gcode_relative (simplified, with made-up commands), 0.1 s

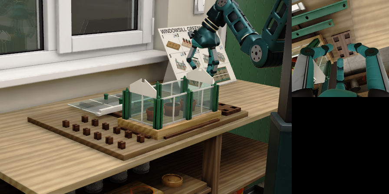R 437 239 1053, 6 -5 -100, 3 -100 6, 44, tips 0 -30 152, 26 15 152, -26 15 153. Base. Camera -1211 400 1380, 97 3 -25, 4 -100 3

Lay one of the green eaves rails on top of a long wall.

G91 G1 X1.2 Y21.1 Z-9.1 A-0.7 B1.3 C3.4 S44.5
